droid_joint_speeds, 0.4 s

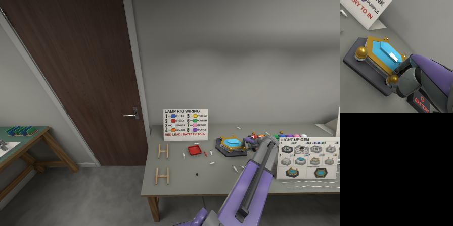R joints 60 84 194 34 -66 -66, 496 -573 939, 0 0 -100, 100 -5 0, 21, tips 15 29 122, 24 64 123, 6 65 123, -9 31 78, -18 32 70. Torso joints 706. Base. Camera 41 150 1703, 80 -17 -57, -21 -98 0

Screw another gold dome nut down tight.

[-0.05, -0.01, -0.053, -0.21, 0.33, 0.59, 0.96, 0.003, 0.027, -0.010, -0.002, 0.001, -0.001, 0.000, -0.009, -0.005, 0.000, -0.003, -0.008, 0.002, -0.003, -0.008, 0.000, 0.000, 0.000, 0.000]
